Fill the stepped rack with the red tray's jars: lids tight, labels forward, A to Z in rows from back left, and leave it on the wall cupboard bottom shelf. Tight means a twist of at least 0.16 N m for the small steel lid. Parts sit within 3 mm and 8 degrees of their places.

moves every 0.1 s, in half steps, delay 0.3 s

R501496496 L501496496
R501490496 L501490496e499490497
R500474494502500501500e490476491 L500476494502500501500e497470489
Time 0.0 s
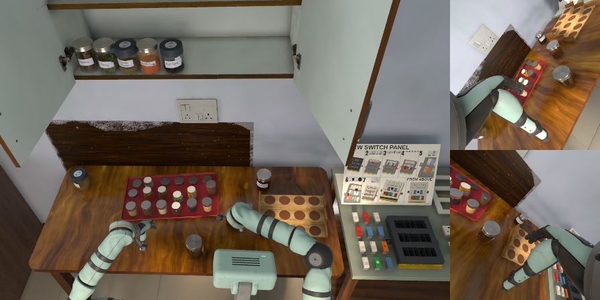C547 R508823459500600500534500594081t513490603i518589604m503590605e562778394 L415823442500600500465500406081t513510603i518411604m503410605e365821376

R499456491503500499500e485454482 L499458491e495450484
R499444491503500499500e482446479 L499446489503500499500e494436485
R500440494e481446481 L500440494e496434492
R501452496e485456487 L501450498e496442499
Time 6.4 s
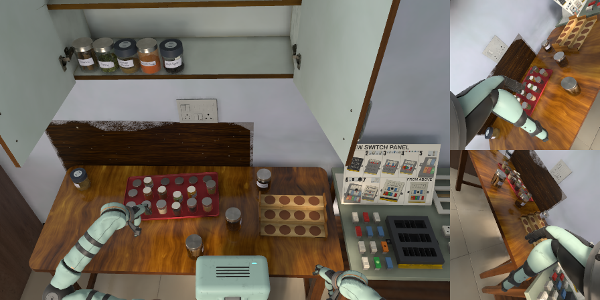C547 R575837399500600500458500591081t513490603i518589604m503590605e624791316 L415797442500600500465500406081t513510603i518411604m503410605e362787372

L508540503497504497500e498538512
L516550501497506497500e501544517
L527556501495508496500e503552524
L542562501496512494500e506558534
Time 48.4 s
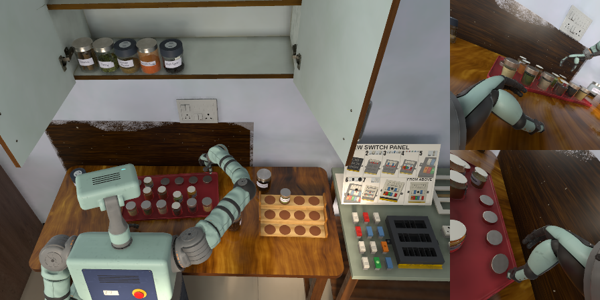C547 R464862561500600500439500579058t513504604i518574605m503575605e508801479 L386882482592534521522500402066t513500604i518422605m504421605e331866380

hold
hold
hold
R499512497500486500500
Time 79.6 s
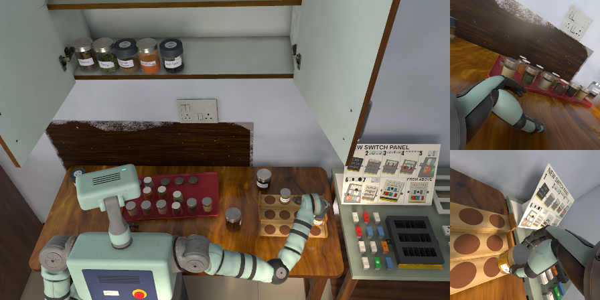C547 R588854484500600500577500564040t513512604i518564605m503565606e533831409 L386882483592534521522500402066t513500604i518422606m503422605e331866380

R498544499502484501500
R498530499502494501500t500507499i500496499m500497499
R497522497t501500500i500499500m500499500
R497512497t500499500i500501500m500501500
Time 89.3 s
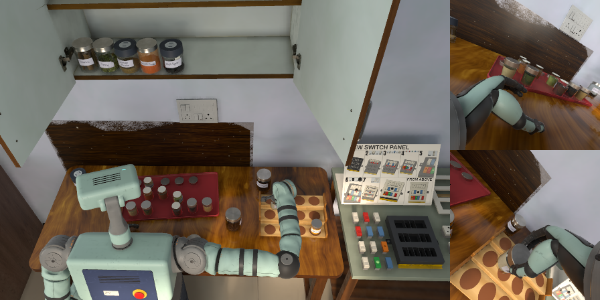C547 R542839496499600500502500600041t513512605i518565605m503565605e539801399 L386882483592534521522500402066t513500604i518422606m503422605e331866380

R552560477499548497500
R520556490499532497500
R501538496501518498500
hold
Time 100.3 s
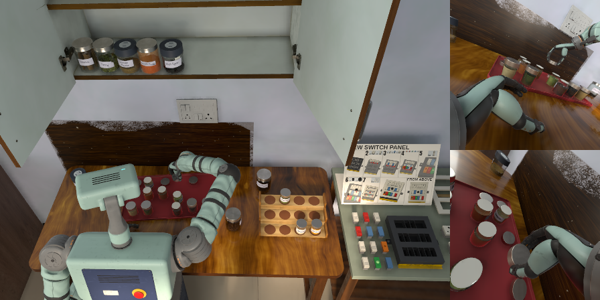C547 R428862549500600500432500574040t512511604i518563605m504564606e495789486 L385882483592534521522500402066t513500604i518422606m503422605e330866380

R500496448498422499500
R500496448497422501500e485524508
R500496448497422501500e478514510
R500494448498422499500e473510512
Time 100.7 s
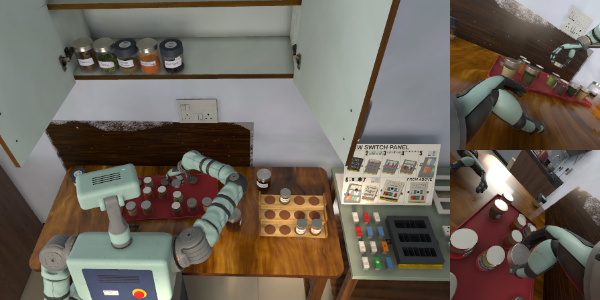C547 R428861536500600501401500516040t512511604i518563605m504564606e500800484 L386882483592534521522500402066t513500604i518422606m503422605e330866380

R500494448498422499500e470508513
R500496448498422499500e470506515
R501494452500430500500e473500512
R500494456500442500500t503523495
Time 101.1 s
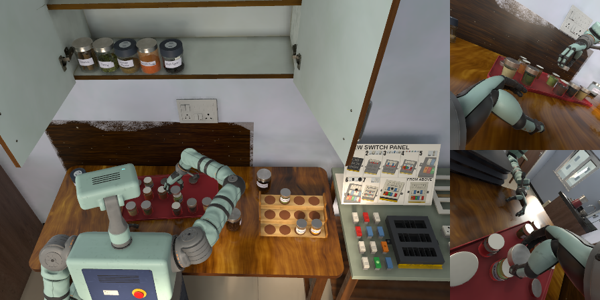C547 R428860525500600501409500458040t512511604i518563605m504563606e497803485 L386882483592534521522500402066t513500604i518422606m503422605e330866380

R501496471498466499500
hold
hold
hold
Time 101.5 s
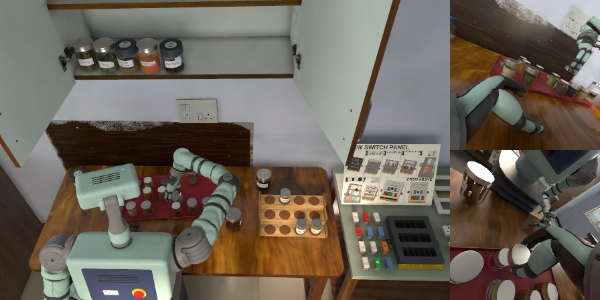C547 R429859515499600501442500418040t513511604i518563605m504563606e493803487 L385882483592534521522500402066t513500604i518422606m503422605e330866380

hold
R499510496501474498500
R499524496501446498500
R499530497500436500500
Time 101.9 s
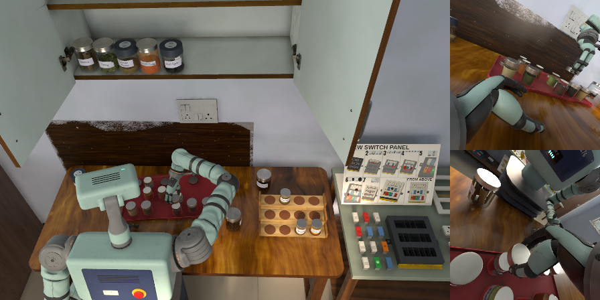C547 R429859514499600500446499416040t514511604i518564605m504563606e492803488 L386882483592534521522500402066t513500604i518422606m503422605e330866380

R499530497500438500500
R501530496503458499500
R501530496503482499500
R501526498500494500500
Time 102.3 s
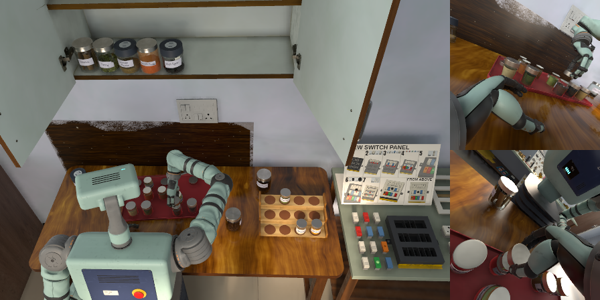C547 R429864514500600499476499403040t514511604i518564605m504563606e484806490 L385882483592534521522500402066t513500604i518422606m503422605e330866380

R499520497500502500500
R501510498502520501500
R501504498500542500500
R501504498500564500500e542504488
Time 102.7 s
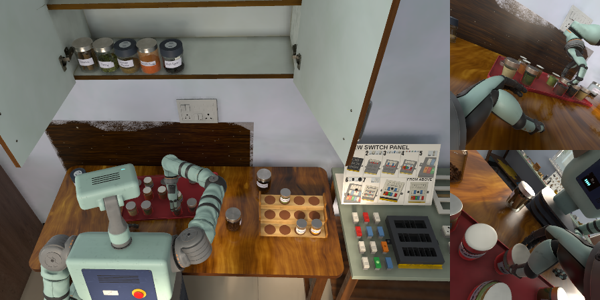C547 R429871513500600499496499400040t514511604i518564605m504563606e479810491 L385882483592534521522500402066t513500604i518422606m503422605e330866380

R500504500500576500500
R500504500500582500500
R500502500500584500500
R500502500500584500500
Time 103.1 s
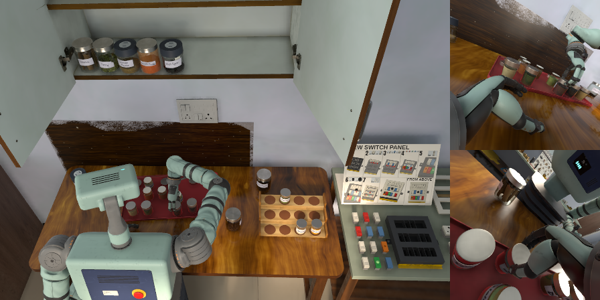C547 R429872513500600500467500406040t514511604i518563605m504563605e485811489 L385882483592534521522500402066t513500604i518422606m503422605e330866380

R502504501502584501500
R503504499502584501500e557488468
R503504499499584502500
R502504501499584502500
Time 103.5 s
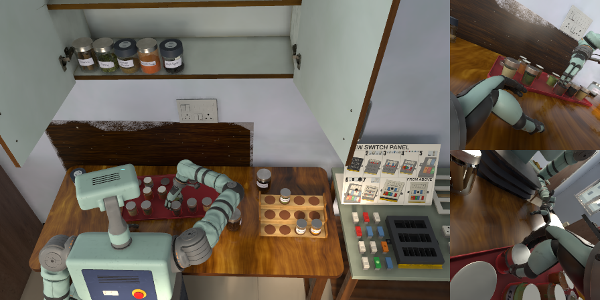C547 R428872514501600500418501443040t514511604i518563605m504563605e498812483 L385882483592534521522500402066t513500604i518422606m503422605e330866380

R502504501500584500500
R503504499500582500500
R503504499500576500500
R501502498502548501500
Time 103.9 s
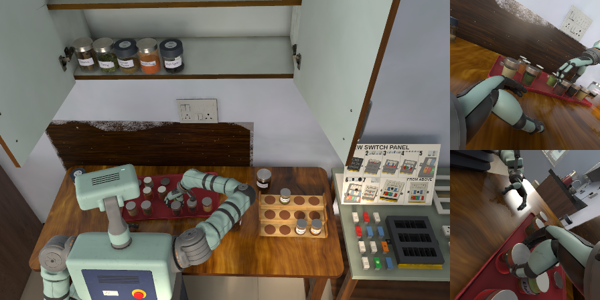C547 R428873514501600500400501495040t513511604i518563605m504563605e509808477 L385882483592534521522500402066t513500604i518422606m503422605e330866380

hold
R501502498500504500500
hold
hold
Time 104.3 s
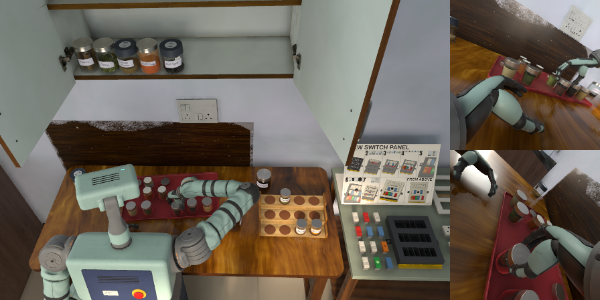C547 R428873514500600500413501550040t513511604i518563605m504563605e512804475 L385882483592534521522500402066t513500604i518422606m503422605e330866380

R501486498500498500500t501526495i499483496m500491498
R501466498500492500500t502528493i499482495
R501438498500474500500i499481495m500490497
R499418496500454500500
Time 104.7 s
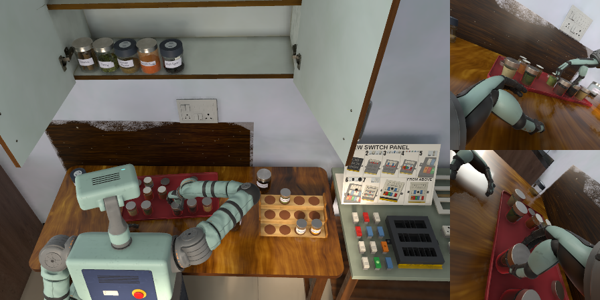C547 R428873514500600500415500553040t513511604i518563605m504563605e512804475 L386882483592534521522500402066t513500604i518422606m503422605e330866380

R487406489500436500500
R473408480498426499500
R449438462497422501500
R428470445499420502500
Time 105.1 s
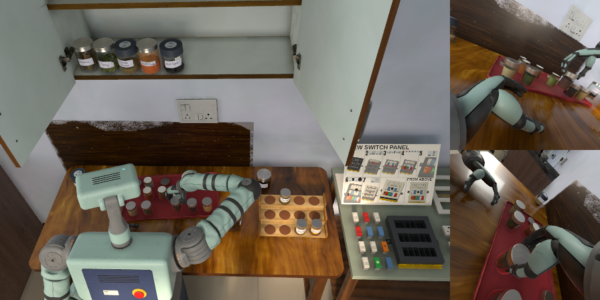C547 R429861514500600500407500536039t513511604i519563605m504563606e513795475 L386882483592534521522500402066t513500604i518422606m503422605e330866380

R419488438500422500500
R416494434498422499500
R416496434498422499500
R418496435500424500500
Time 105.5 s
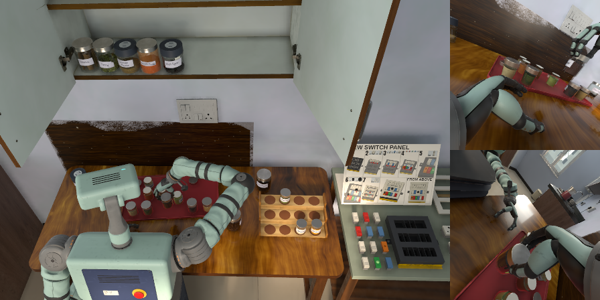C547 R421848508500600500401500486039t513511604i519563605m504563605e504794481 L386882483592534521522500402066t513500604i518422606m503422605e330866380

R420500436499424502500e384510531
R423510439499424502500 Lt500497500i500501500m500503500
R444540454500424500500 Lt500495500i500503500m500505500
R465568472500426500500 Lt500495500m500505500
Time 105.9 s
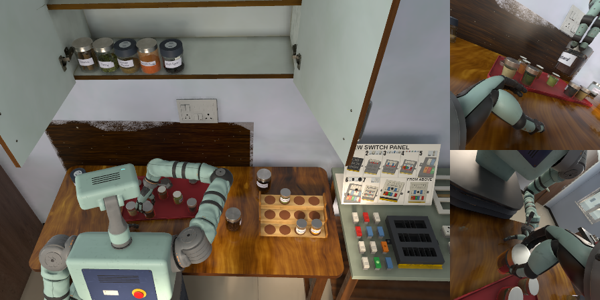C547 R400848492500600500432501427039t513511604i519563605m504563605e483798491 L385882483592534521522500402066t513500604i518422606m503422605e330866380

R484584484502432501500 Lt500495500i500503500m500505500
R496584494502444501500 Lt500495500i500503500m500505500
R503568499502466501500 Lt500495500i500503500m500505500
R504546499502488501500 Lt500495500i500503500m500505500
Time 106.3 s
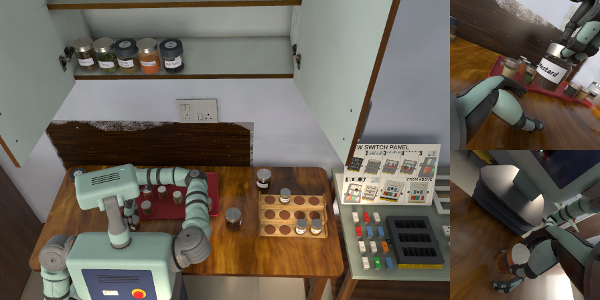C547 R387857482500600499485499401039t513511604i519563605m504563605e458805493 L385882483592534521522500402059t513496604i518424606m503426605e330866380

R504522499 Lt500496500i500503500m500505500
R501502496502500501500 Lt500501500i500503500m500505500
Lt500501500i500504500m500502500
R503498499 Li500504500m500499500
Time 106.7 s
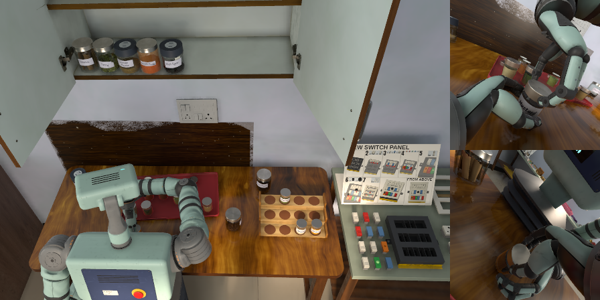C547 R386873482500600499513499401039t513511604i519563605m504563605e449814491 L385882483592534521522500402049t513491604i517428606m503432605e330866380

Li500504500
Li500505500
Li500505500
Li500503500
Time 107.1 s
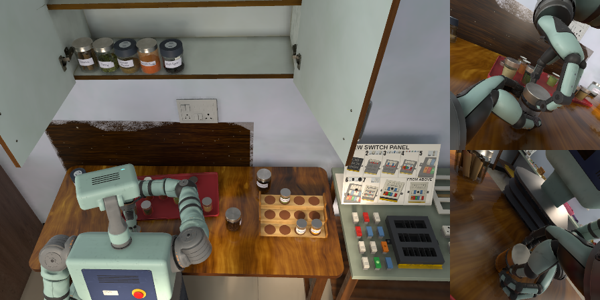C547 R386873482500600500514500401039t513511604i519563605m504563605e449815491 L385882483592534521522500402047t512492604i517432606m503434605e330866380

L503496499t501489499i500507498m500504499
Lt502479497i500513497m500507498
L503496497t502471494i500518495m500509498
hold
Lt502472494i499520495m501510498
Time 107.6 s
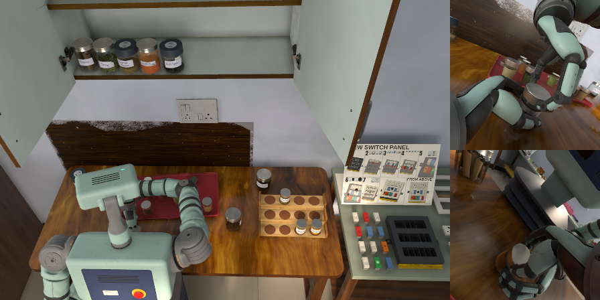C547 R386873482500600500513500401039t513511604i519563605m504563605e449815491 L385882483592534521522500402045t512492604i517435606m503433605e331866380

hold
R501498498500512500500
R501498498500532500500
R503498499500554500500e543504504
